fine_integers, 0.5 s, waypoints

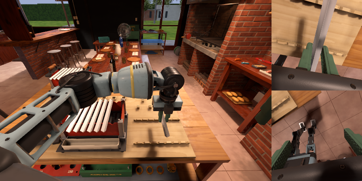R 350 -253 334, 0 0 -100, 0 -100 0, 110. L 478 7 126, 0 -1 -100, 30 -95 1, 19. Base. Head 17 34. Camera 105 26 525, 79 24 -57, 29 -96 0
35032,-25335,33364,-31404,-7,-52,11000,47790,671,12610,30996,4749,63,1907,0,0,0,2944,6005

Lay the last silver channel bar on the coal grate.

35000,-25337,33407,-31415,-5,-57,11000,42855,17845,19995,31037,4753,-40,7,4,0,-3,2942,6005
